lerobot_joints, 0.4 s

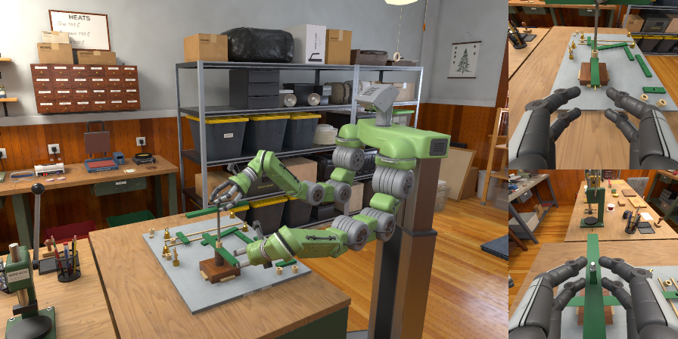R joints -26 23 64 45 23 -90 119, 716 97 301, 78 32 -54, 38 -93 0, 15, tips 19 -15 147, 18 16 146, -18 18 147, -18 -18 147. L joints 34 35 49 24 117 -143 66, 631 318 197, 30 -78 -55, -93 -36 1, 36, tips 18 26 146, 18 -27 147, -18 -27 147, -18 26 147. Torso joints 663. Base. Camera 760 1318 749, -14 -96 -25, -99 15 0
{"right_j1.pos": -26.0, "right_j2.pos": 23.4, "right_j3.pos": 63.5, "right_j4.pos": 45.4, "right_j5.pos": 23.1, "right_j6.pos": -89.5, "right_j7.pos": 119.4, "right_grip.pos": 12, "right_thumb_x.pos": 18.8, "right_thumb_y.pos": -15.5, "right_thumb_z.pos": 146.5, "right_index_x.pos": 18.4, "right_index_y.pos": 15.8, "right_index_z.pos": 146.3, "right_middle_x.pos": -18.4, "right_middle_y.pos": 18.1, "right_middle_z.pos": 146.9, "right_ring_x.pos": -18.4, "right_ring_y.pos": -18.0, "right_ring_z.pos": 146.9, "left_j1.pos": 33.7, "left_j2.pos": 35.3, "left_j3.pos": 49.5, "left_j4.pos": 24.0, "left_j5.pos": 117.1, "left_j6.pos": -143.2, "left_j7.pos": 66.3, "left_grip.pos": 29, "left_thumb_x.pos": 18.4, "left_thumb_y.pos": 25.9, "left_thumb_z.pos": 146.2, "left_index_x.pos": 18.4, "left_index_y.pos": -26.5, "left_index_z.pos": 146.5, "left_middle_x.pos": -18.4, "left_middle_y.pos": -26.6, "left_middle_z.pos": 146.8, "left_ring_x.pos": -18.4, "left_ring_y.pos": 26.1, "left_ring_z.pos": 146.6, "t1.pos": 662.8, "forward.pos": 0.0, "left.pos": 0.0, "turn_left.pos": 0.0}

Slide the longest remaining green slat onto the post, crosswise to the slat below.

{"right_j1.pos": -26.1, "right_j2.pos": 15.8, "right_j3.pos": 60.5, "right_j4.pos": 49.1, "right_j5.pos": 19.5, "right_j6.pos": -80.5, "right_j7.pos": 116.5, "right_grip.pos": 0, "right_thumb_x.pos": 18.8, "right_thumb_y.pos": -2.2, "right_thumb_z.pos": 140.3, "right_index_x.pos": 18.4, "right_index_y.pos": -3.3, "right_index_z.pos": 138.1, "right_middle_x.pos": -18.4, "right_middle_y.pos": -4.3, "right_middle_z.pos": 137.1, "right_ring_x.pos": -18.4, "right_ring_y.pos": 3.5, "right_ring_z.pos": 137.0, "left_j1.pos": 33.7, "left_j2.pos": 35.4, "left_j3.pos": 49.4, "left_j4.pos": 24.1, "left_j5.pos": 117.1, "left_j6.pos": -143.2, "left_j7.pos": 66.3, "left_grip.pos": 29, "left_thumb_x.pos": 18.4, "left_thumb_y.pos": 26.0, "left_thumb_z.pos": 146.2, "left_index_x.pos": 18.4, "left_index_y.pos": -26.2, "left_index_z.pos": 146.5, "left_middle_x.pos": -18.4, "left_middle_y.pos": -26.3, "left_middle_z.pos": 146.8, "left_ring_x.pos": -18.4, "left_ring_y.pos": 25.6, "left_ring_z.pos": 146.7, "t1.pos": 663.3, "forward.pos": 0.1, "left.pos": 0.2, "turn_left.pos": 0.0}
